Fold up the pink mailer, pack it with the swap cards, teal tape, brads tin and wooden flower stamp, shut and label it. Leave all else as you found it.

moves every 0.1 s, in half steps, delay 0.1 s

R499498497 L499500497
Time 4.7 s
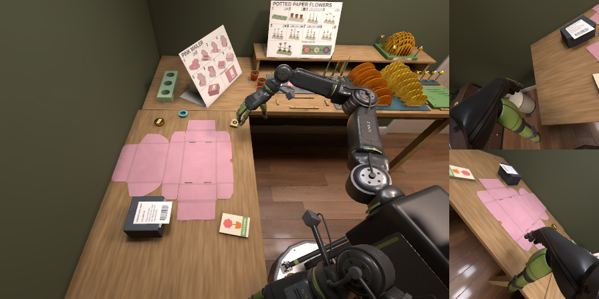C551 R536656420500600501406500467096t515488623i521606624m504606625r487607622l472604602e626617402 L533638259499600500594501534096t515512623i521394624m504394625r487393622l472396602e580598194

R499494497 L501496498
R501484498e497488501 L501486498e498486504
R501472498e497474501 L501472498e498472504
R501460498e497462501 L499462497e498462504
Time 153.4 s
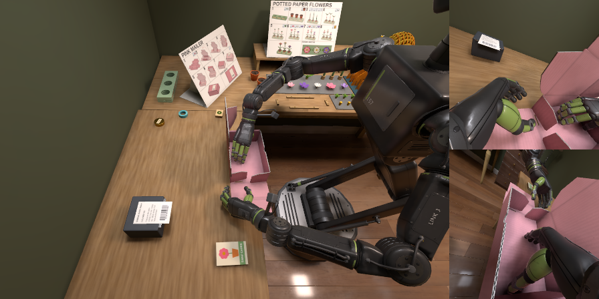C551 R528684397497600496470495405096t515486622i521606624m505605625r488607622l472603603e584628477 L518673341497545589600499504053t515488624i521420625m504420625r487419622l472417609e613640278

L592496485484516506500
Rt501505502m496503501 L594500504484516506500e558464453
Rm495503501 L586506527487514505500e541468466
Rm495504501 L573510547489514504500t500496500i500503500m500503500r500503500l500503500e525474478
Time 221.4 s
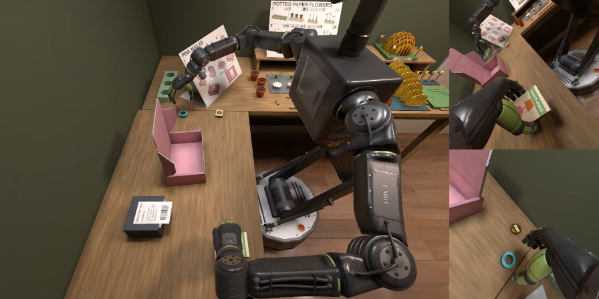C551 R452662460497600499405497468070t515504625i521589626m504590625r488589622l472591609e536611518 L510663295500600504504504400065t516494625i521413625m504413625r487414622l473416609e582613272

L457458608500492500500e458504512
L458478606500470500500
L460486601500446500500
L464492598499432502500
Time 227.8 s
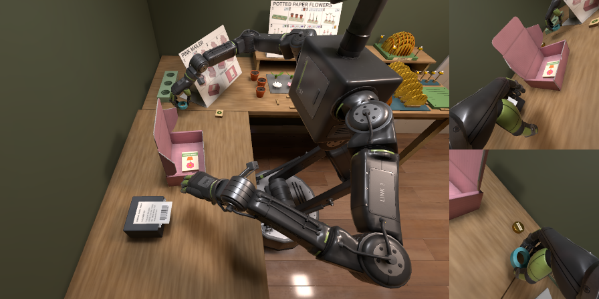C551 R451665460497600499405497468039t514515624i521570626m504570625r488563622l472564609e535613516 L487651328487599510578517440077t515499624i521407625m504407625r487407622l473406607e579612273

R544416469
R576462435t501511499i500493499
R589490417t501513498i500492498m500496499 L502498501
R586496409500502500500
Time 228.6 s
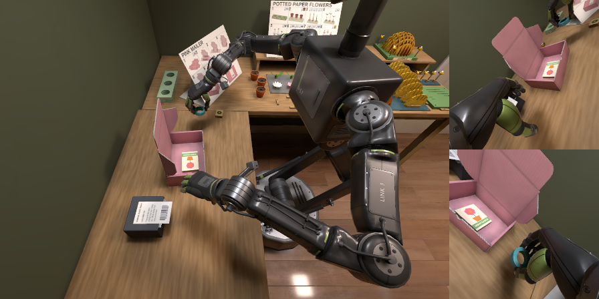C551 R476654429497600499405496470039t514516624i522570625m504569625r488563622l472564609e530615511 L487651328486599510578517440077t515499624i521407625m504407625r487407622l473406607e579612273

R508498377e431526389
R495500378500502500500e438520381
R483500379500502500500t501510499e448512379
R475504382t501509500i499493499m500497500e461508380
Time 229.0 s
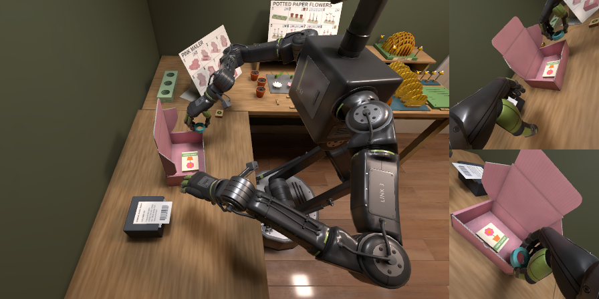C551 R476654399497600499404497473039t514516624i522570625m504569625r488563622l472564609e513621482 L487651328487599510578517440077t515499624i521407625m504407625r487407622l473406607e579612273

R468508383499502502500t501509499e472504381
R464522393t501511499e484504392
R471558433t501513498i500492498e500520430
R481592474m501496499e515538471
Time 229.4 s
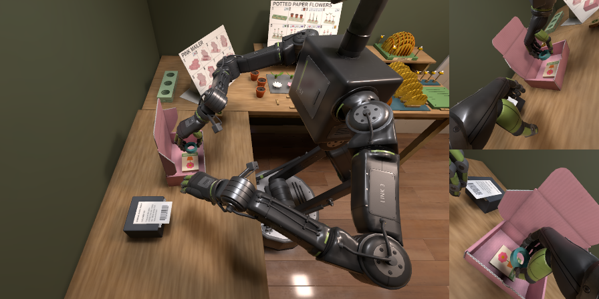C551 R470658378497600499404497474039t514515624i521570626m503569626r488563622l472564609e508621463 L487651328486599510578517440077t515499624i521407625m504407625r487407622l473406607e579612273

R490592498
R498572505
R502550505
R503532503t501509499i499494499m500497499
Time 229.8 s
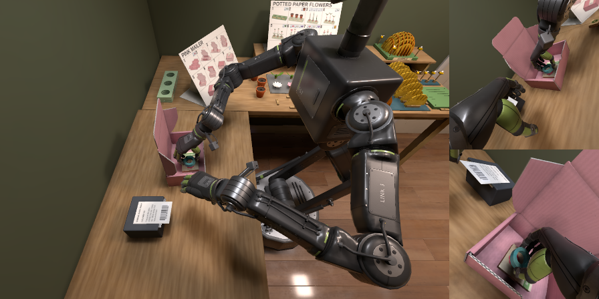C551 R468676377497600499404497474039t514516624i522570626m504569626r488563622l472564609e512629459 L487651328486599510578517440077t515499624i521407625m504407625r487407622l473406607e579612273

R501514503
hold
Ri500493499
hold
Rt501507499i500495499m500498499
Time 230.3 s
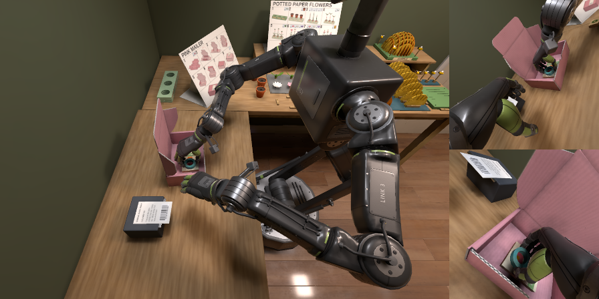C551 R468679377497600499404497474039t515515624i522570626m504569626r488563622l472564609e513631459 L487651328486599510578517440077t515499624i521407625m504407625r487407622l473406607e579612273

Rt500502500i499498500m500499500
Rt500499500i499501500m500501500r500501500l500501500
Rt500497500i500503500m500503500r500504500l500504500
Rt500495500i500505500m500505500r500506500l500506500
Rt500490500i500514499m500514500r500516500l499518500
Ri500511499m500511500l500517500
Rt501495500i500506499r500511499
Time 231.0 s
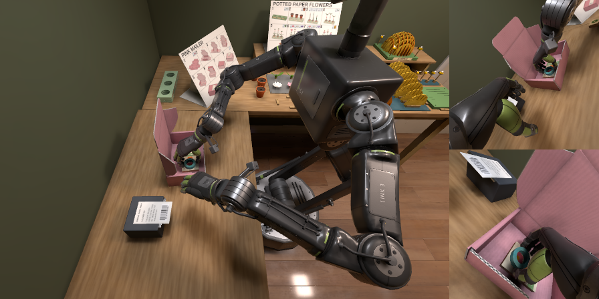C551 R468679377497600499404497474052t514510624i521577626m504577626r488572622l472573610e513631459 L487651328486599510578517440077t515499624i521407625m504407625r487407622l473406607e579612273

R502492501t501502500m500501499r500506499
R502470501t500504500i500499500r500503500
R505444504t500497500i500507500m500507500r500509500l500507499
R510418511m500508500l500508499e482464512
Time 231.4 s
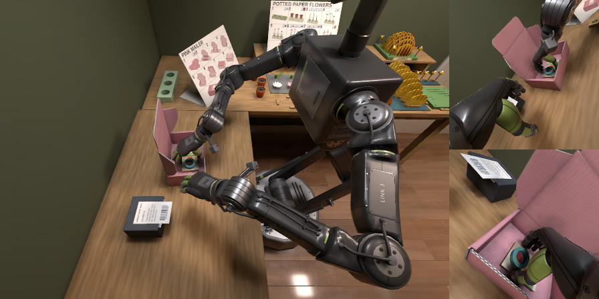C551 R468677377497600499404496474061t515507624i521583625m504583625r488583621l472585609e512630459 L487651328486599510578517440077t515499624i521407625m504407625r487407622l473406607e579612273

R517404525e481456524
R526412560500498500500
R534434596500496500500
R537462621501492498500
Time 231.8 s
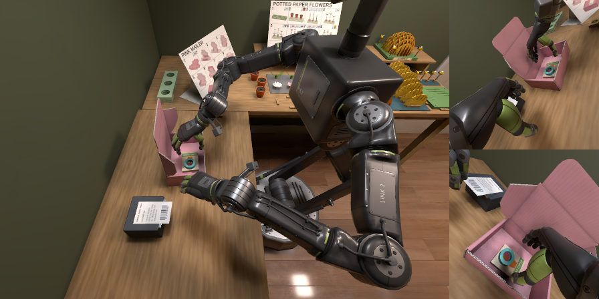C551 R471659383496600499404496473072t515503624i521590625m504591625r488591621l472592608e509623466 L487651328486599511578517440077t515499624i521407625m504407625r487407622l473406607e579612273

R534484631501488498500
R525496633499488497500e554480635
R511498634499488497500
R487498630499488497500
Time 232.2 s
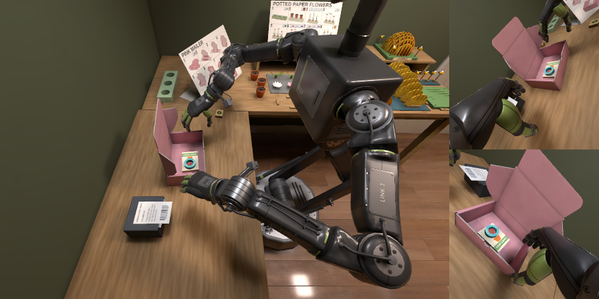C551 R478654409496600498406495467073t515503624i521590625m504591625r488591621l472591608e518620493 L487651328486599510578517440077t515499624i521407625m504407625r487407622l473406607e579612273

R460498620501488498500
R424498598500488500500
R395500574500488500500
R379500552500490500500
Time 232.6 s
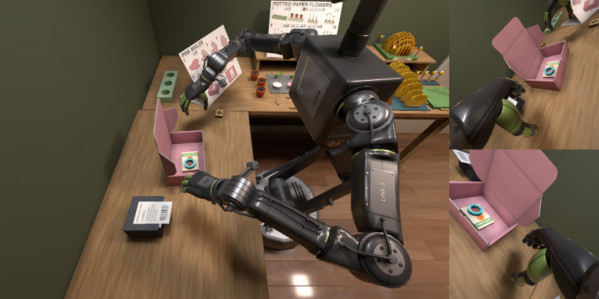C551 R466654436497600498410496457073t515503624i521590625m504591625r488591621l472591608e530612512 L488650329486599510578517440077t515499624i521407625m504407625r487407622l473406607e579612273

R373504536500492500500
R371512524e449500443
R375522517501498503500e444500429
R390530506
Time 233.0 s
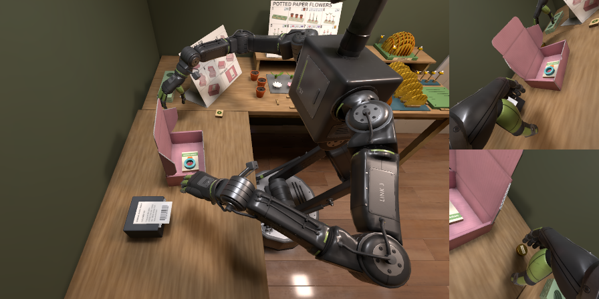C551 R442656443498600498412497453073t515503624i521590625m504591625r488591621l472591608e523612505 L487651328487599510578517440077t515499624i521407625m504407625r487407622l473406607e579612273

R412532496
R450522495
R486508496501500503500
hold
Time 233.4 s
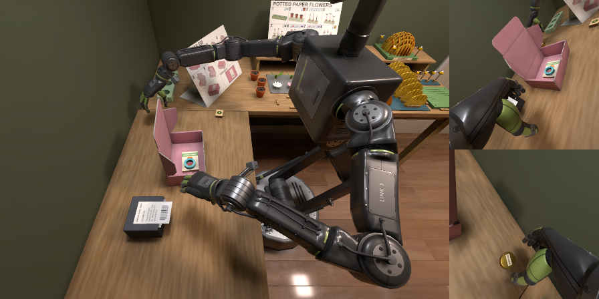C551 R423662444498600498412497452073t515503624i521590625m504591625r488591621l472591608e514613490 L487651328487599510578517440077t515499624i521407625m504407625r487407622l473406607e579612273

hold
hold
hold
hold
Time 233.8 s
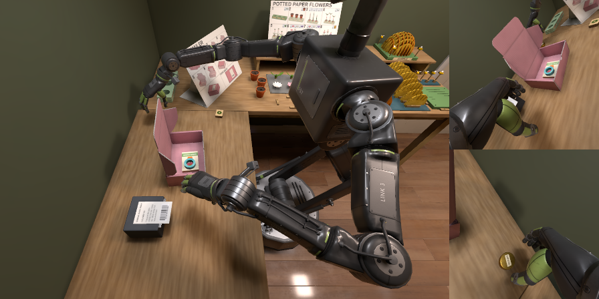C551 R424662444497600498412496452073t515503624i521590625m504591625r488591621l472591608e514614490 L488650328486599510578517440077t515499624i521407625m504407625r487407622l473406607e579612273

R500500500
hold
hold
hold
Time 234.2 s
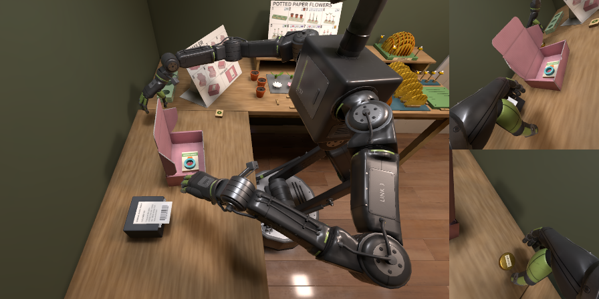C551 R423663444497600498412496452073t515503624i521590625m504591625r488591621l472591608e514614490 L487651328486599510578517440077t515499624i521407625m504407625r487407622l473406607e579612273

R503528499
R502558496
R501574494
R500568496
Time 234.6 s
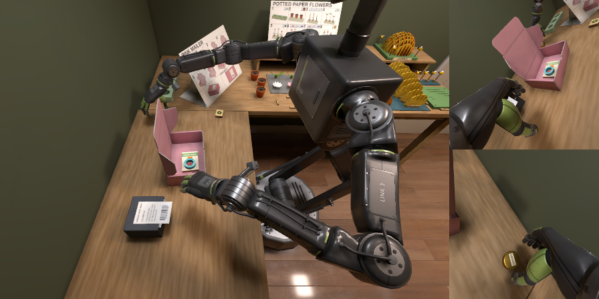C551 R423673443497600498412497452073t515503624i521590625m504591625r488591621l472591608e514618487 L487651328486599510578517440077t515499624i521407625m504407625r487407622l473406607e579612273

R501560498
R503548499
R502526501
R502508501
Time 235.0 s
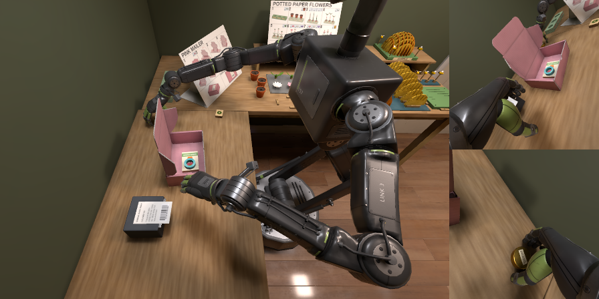C551 R423683443497600498412497452073t515503624i521590625m504591625r488591621l472591608e514622484 L487651328486599510578517440077t515499624i521407625m504407625r487407622l473406607e579612273

hold
Rt500506500i500493500m500494500r500494500l500494501
Rt500512500i500487500m500488500r500488500l500488501
Rt500512500i500487500m500488500r500488500l500490500
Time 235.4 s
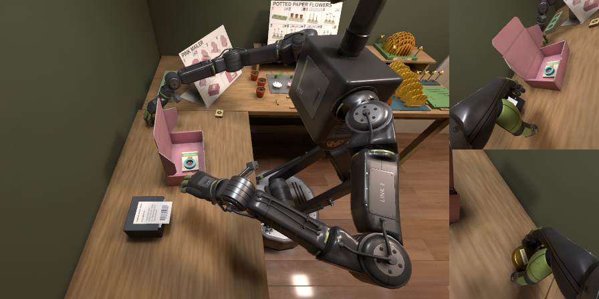C551 R423684443497600498412497452066t515506624i521586625m504587625r488587621l473586610e514623483 L487651328486599510578517440077t515499624i521407625m504407625r487407622l473406607e579612273

Rt500511500i500488500m500488500r500488500l500494499 L502498501
Rt500510500i500493500m500488500r500489500l500493499
Rt500500499i499500500m500501500r500495500l500496500
Rt500506499i499498499m500502499
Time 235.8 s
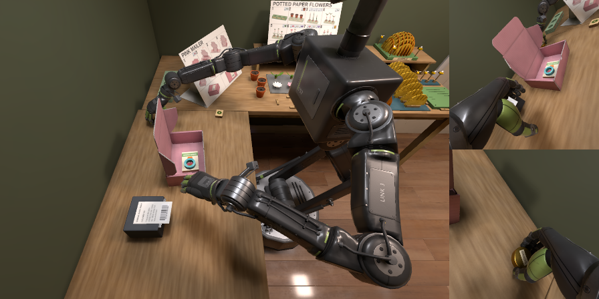C551 R423684443497600498412497452047t515514625i521575626m504575626r488571621l473574609e514623483 L487651328486599510578517440077t515499624i521407625m504407625r487407622l473406607e579612273

Rt501512498i500495499m500500499
Rt501513498i500493499m500497499
Rt501514498i500491499m501494499r500499500l500498500
R504494502i500490499r500497500l500497500
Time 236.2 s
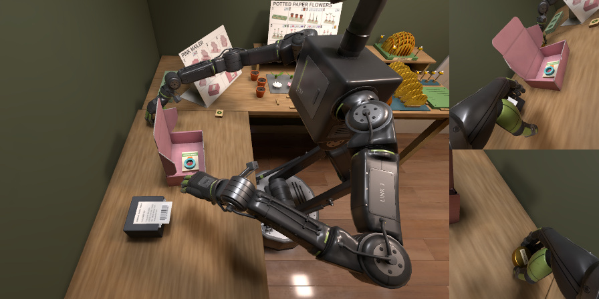C551 R423684443497600498412497452045t515516624i521576625m504577625r488572622l473575610e514623483 L487651328486599510578517440077t515499624i521407625m504407625r487407622l473406607e579612273

R504476502
R502454501
R500430500
R503422499e494462519
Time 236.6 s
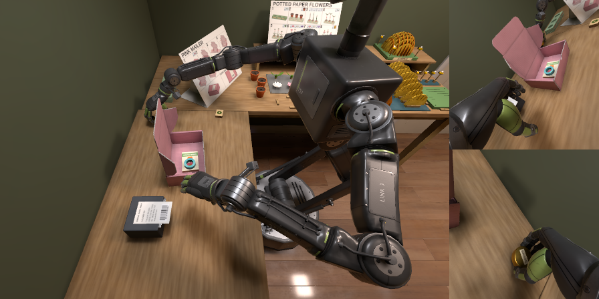C551 R423675443497600498412496452045t515516624i522575626m504577625r488569621l473572610e514620486 L487651328486599510578517440077t515499624i521407625m504407625r487407622l473406607e579612273

R504446502
R504480502
R502498501
hold
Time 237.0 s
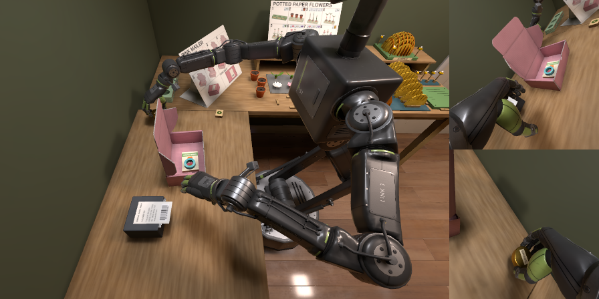C551 R423669443497600498412496452045t515516624i522575626m504576625r488569621l473572610e514616488 L488651328486599510578517440077t515499624i521407625m504407625r487407622l473406607e579612273

hold
hold
R503496503
hold
hold
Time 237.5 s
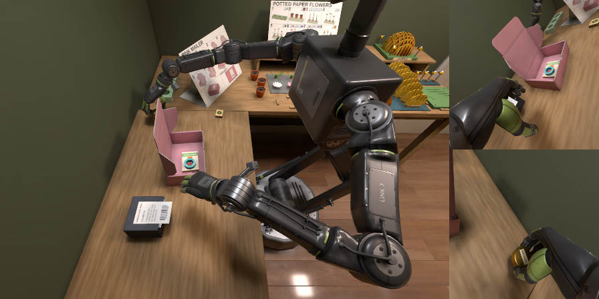C551 R423669443497600498412496452045t515516624i522575626m504576625r488569621l473572610e514616488 L487651328486599510578517440077t515499624i521407625m504407625r487407622l473406607e579612273

hold
R519450502
R540410504
R576420505
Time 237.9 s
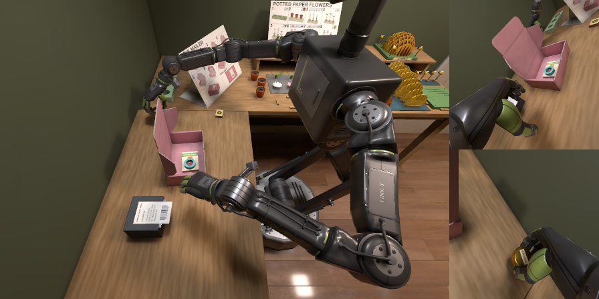C551 R425662443497600498412496452045t515516624i522575626m504576625r488569621l473572610e514615490 L487651328487599510578517440077t515499624i521407625m504407625r487407622l473406607e579612273

R611462501501502498500
R626486492499506497500
R626494481498510499500
R627498470499510497500
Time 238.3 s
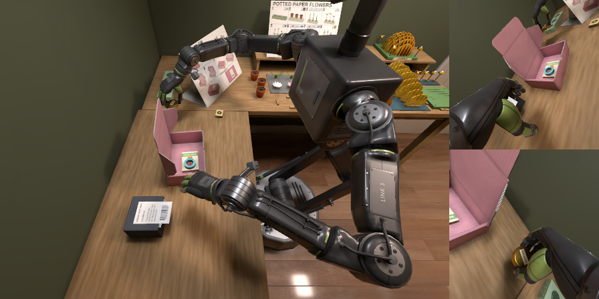C551 R451654442496600498410495456045t515516624i522575626m504576625r488569621l473572610e527612509 L488650328486599510578517440077t515499624i521407625m504407625r487407622l473406607e579612273

R623500462501510498500e530498531
R613500447501512498500
R599500428501512498500
R569500403501512498500
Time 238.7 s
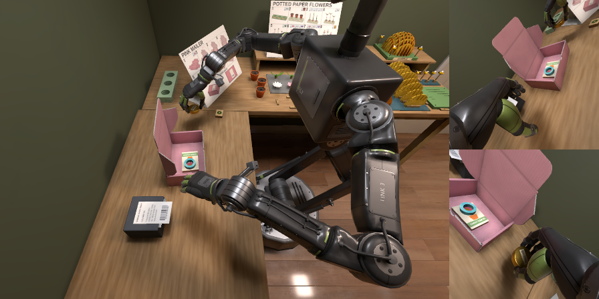C551 R474654430496600499407496464045t515516624i522575626m504576625r488569621l473572610e529614511 L488650328486599510578517440077t515499624i521407625m504407625r487407622l473406607e579612273

R533498385500512500500
R501500378500512500500
R479502379500510500500e436516378
R458508386500508500500
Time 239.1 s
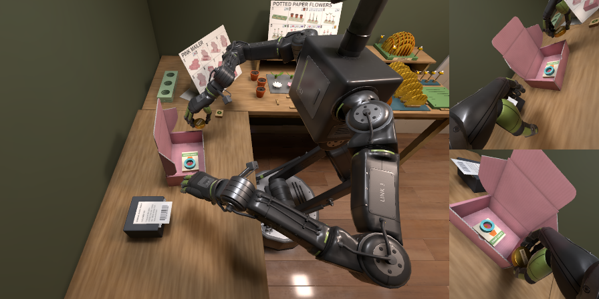C551 R477655408496600499404496471045t515516624i522575626m504576625r488569621l473572610e518620494 L487651328487599510578517440077t515499624i521407625m504407625r487407622l473406607e579612273

R447522401
R457560440
R473592477
R489594500e516538494
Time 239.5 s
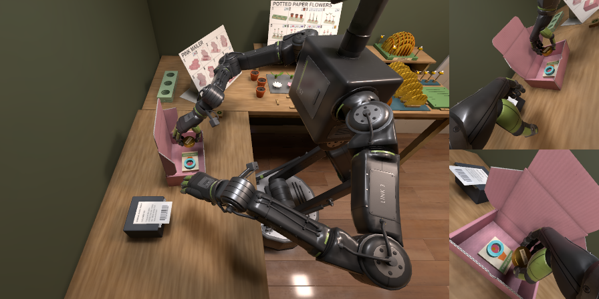C551 R467667390497600500403497474045t515516624i522575626m504576625r488569621l473572610e512625472 L487651328486599510578517440077t515499624i521407625m504407625r487407622l473406607e579612273

R500572504e513528499
R502548505e511520500
R503532503e507514499
R501516503
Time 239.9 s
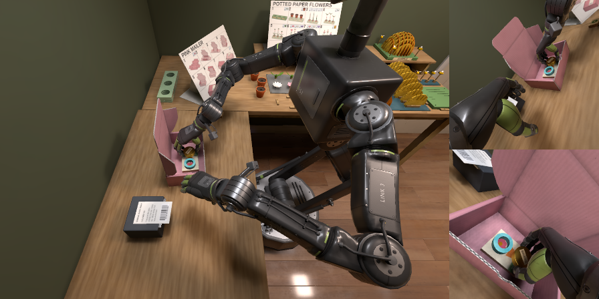C551 R466678390497600499404497474045t515516624i522575626m504576625r488569621l473572610e514629472 L488650328486599510578517440077t515499624i521407625m504407625r487407622l473406607e579612273

R501504503
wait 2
Rt501507499i499495499m500497499
Rt499500500i500499500m500499500
Rt500498500i500502500m500502500r500502500l500502500
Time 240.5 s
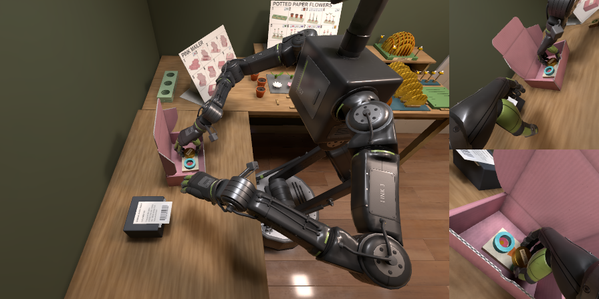C551 R466679390497600499404496474045t515515624i521575625m504576625r488569621l473572610e514630472 L488651328486599510578517440077t515499624i521407625m504407625r487407622l473406607e579612273

Rt500496500i500504500m500505500r500505500l500505500
Rt500493500i500510500m500508500r500512500l500514500
Rt500493500i500508500m500506500r500512500
Ri500504500m500503500r500510500l500508499
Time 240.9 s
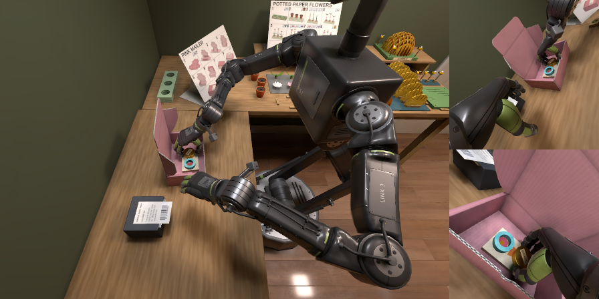C551 R466679390497600499404497474054t515512624i522580626m504582625r488575622l472579610e514630472 L487651328486599510578517440077t515499624i521407625m504407625r487407622l473406607e579612273

Rt500499500i499500500
R501482503t500501501
R504458502
R507430505t500502500
